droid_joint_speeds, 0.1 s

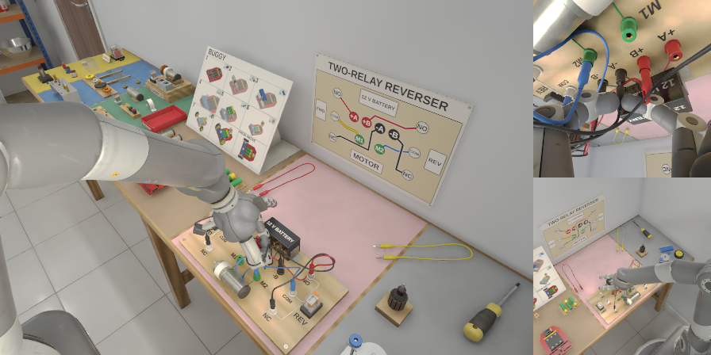R joints 44 14 55 127 -64 48 -12, 543 -35 912, 31 -30 -90, 68 73 -1, 2, tips 0 -16 159, 30 125 157, 0 9 161, -30 124 158. Torso joints 649. Base. Camera 212 -388 1553, 52 54 -66, 70 -72 -3

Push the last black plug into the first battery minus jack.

[0.00, 0.00, 0.00, 0.00, 0.00, 0.00, 0.00, 0.88, 0.000, 0.000, 0.000, 0.000, 0.000, 0.000, 0.000, 0.011, -0.005, 0.000, 0.009, -0.009, 0.000, 0.000, 0.000, 0.00]
